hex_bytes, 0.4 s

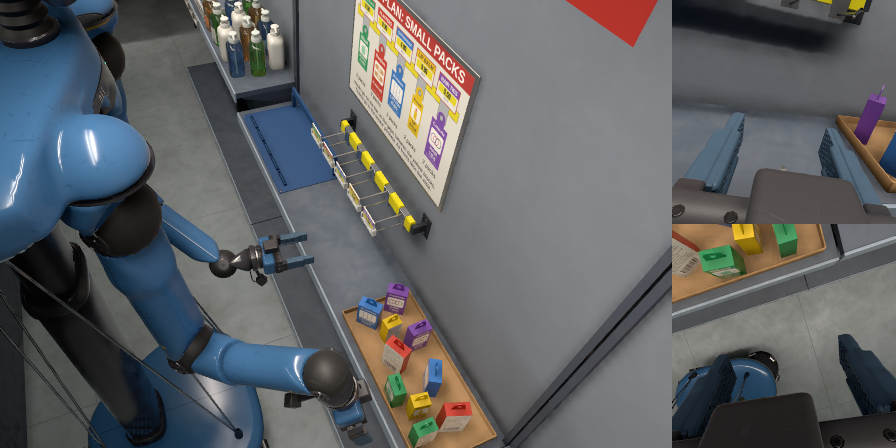R 81 992 372, 28 96 8, 27 0 -96, 94. L -33 1107 863, 96 0 27, 27 0 -96, 69. Base. Camera 1988, 3 76 65, 100 -4 0

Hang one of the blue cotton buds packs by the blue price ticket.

8008008008008008000008008008008008008004447444E4816
